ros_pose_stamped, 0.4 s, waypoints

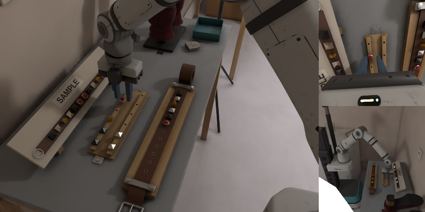R 572 -322 45, 0 0 -100, -100 10 0, 27. Camera 329 241 586, 17 -70 -70, -97 -24 1
pose: {position: {x: 0.5720, y: -0.3224, z: 0.0448}, orientation: {x: 0.672, y: -0.740, z: 0.002, w: 0.001}}
gripper: {position: 0.0271}

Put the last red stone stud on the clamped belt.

pose: {position: {x: 0.5769, y: -0.3253, z: 0.0308}, orientation: {x: 0.672, y: -0.740, z: 0.004, w: -0.001}}
